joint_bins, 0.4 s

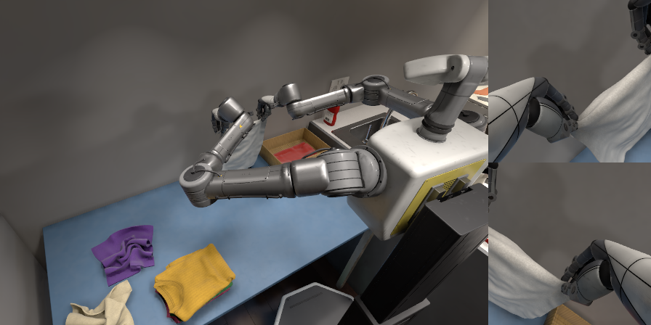R joints 81 23 -84 89 37 -68 85, 731 103 345, 14 3 -99, 97 19 14, 0, tips 18 47 133, 25 62 136, 6 60 134, -11 56 131. L joints 40 59 -41 112 35 -69 55, 701 317 345, 14 0 -99, -99 2 -14, 0, tips 18 -47 132, 25 -61 135, 7 -62 135, -12 -56 131. Torso joints 906. Base. Camera -290 688 1081, 68 -33 -66, -40 -92 5

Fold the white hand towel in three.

115 134 118 161 107 112 152 0 128 128 128 128 128 128 128 128 128 128 128 128 100 133 128 156 105 127 145 0 128 128 128 128 128 128 128 128 128 128 128 128 128 128 128 128
